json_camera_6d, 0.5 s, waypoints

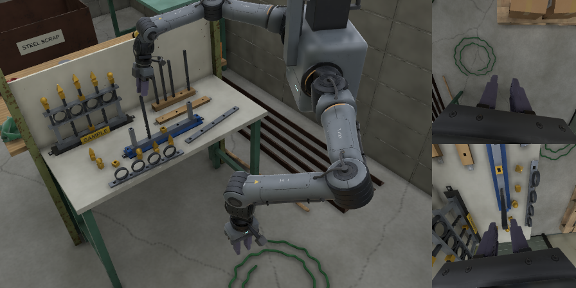R -324 -230 1740, -14 84 53, 64 49 -60, 27. L 83 328 1264, 5 75 66, -89 33 -30, 26. Base. Camera 1260, -5 -75 -66
{"right": {"position": [-0.324, -0.230, 1.740], "rotation": [0.760, -0.253, 0.599, 0.635, 0.486, -0.600], "gripper": 0.027}, "left": {"position": [0.083, 0.328, 1.264], "rotation": [0.446, 0.578, -0.684, -0.893, 0.331, -0.304], "gripper": 0.026}, "base": [0.000, 0.000, 0.000]}

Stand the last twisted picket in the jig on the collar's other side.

{"right": {"position": [-0.296, -0.325, 1.750], "rotation": [0.510, -0.490, 0.707, 0.860, 0.301, -0.412], "gripper": 0.030}, "left": {"position": [0.082, 0.328, 1.264], "rotation": [0.446, 0.576, -0.685, -0.894, 0.330, -0.304], "gripper": 0.026}, "base": [0.000, 0.000, 0.000]}
